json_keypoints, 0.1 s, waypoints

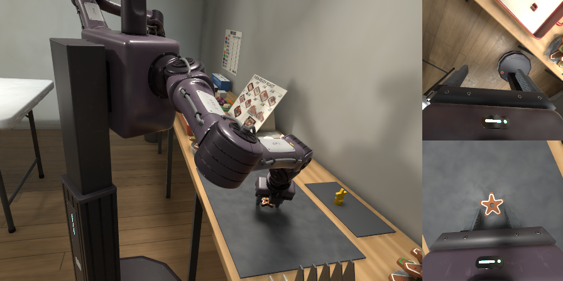R 319 -383 22, 34 32 -88, 68 -73 0, 53. L 384 402 255, 0 0 -100, 5 -100 0, 110. Base. Camera -368 -758 555, 66 64 -40, 72 -68 10
{"right": {"points": [278.0, -421.6, 128.2, 294.5, -356.5, 22.3, 344.3, -409.8, 22.4]}, "left": {"points": [384.0, 401.7, 375.2, 386.8, 337.0, 255.1, 380.8, 466.8, 255.4]}, "base": [0.0, 0.0, 0.000]}

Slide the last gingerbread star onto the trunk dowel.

{"right": {"points": [278.0, -421.8, 128.7, 296.4, -358.6, 22.8, 342.7, -408.2, 23.0]}, "left": {"points": [383.9, 402.3, 375.1, 386.7, 337.5, 255.0, 380.7, 467.3, 255.2]}, "base": [-0.1, -0.2, 0.000]}
